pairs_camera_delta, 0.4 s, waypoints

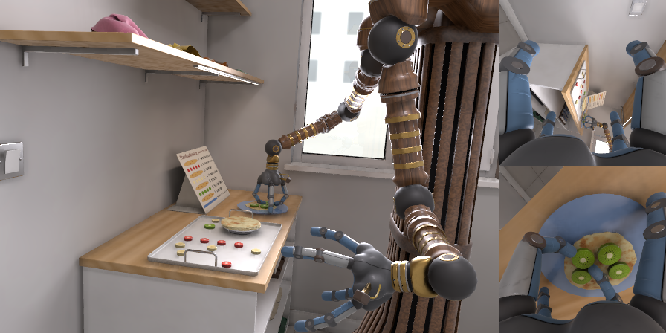R 99 189 1991, -5 99 16, -100 -5 1, 39, tips 0 -29 163, 134 0 167, 0 29 162, -135 0 166. L 133 240 892, -85 13 52, -48 -61 -63, 195, tips 0 110 179, 110 0 179, 0 -110 179, -110 0 179. Base. Camera 512, 5 -99 -16

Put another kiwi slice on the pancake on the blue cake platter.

R: position x=+0 y=+0 z=+0 rotation rx=+0.1 ry=-0.1 rz=+0.0 grip=+9 thumb thumb_x=+0 thumb_y=-4 thumb_z=+1 index index_x=+11 index_y=+0 index_z=-9 middle middle_x=+0 middle_y=+5 middle_z=+1 ring ring_x=-11 ring_y=+0 ring_z=-9 | L: position x=+0 y=+0 z=+0 rotation rx=+0.1 ry=+0.0 rz=+0.1 middle middle_x=+0 middle_y=+0 middle_z=+0 | base forward=+0 left=+0 turn_left=+0.0
